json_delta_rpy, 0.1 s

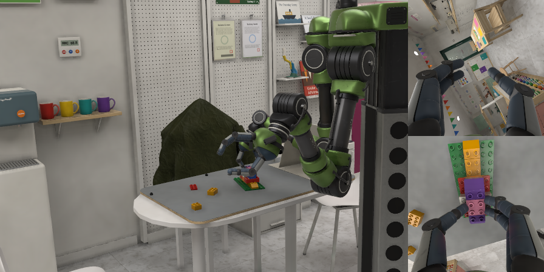R 373 -382 828, -2 -3 -100, -97 -26 3, 26, tips 0 -21 144, 12 21 146, -12 21 146. L 489 552 1112, 91 28 -29, -39 38 -84, 43, tips 0 30 145, 12 -29 146, -12 -29 146. Base. Camera 511 1730 1422, 3 -98 -20, -100 -2 -4

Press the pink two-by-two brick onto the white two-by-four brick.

{"right": {"position": {"x": 0.1, "y": -0.1, "z": 3.8}, "grip": 0.09}}
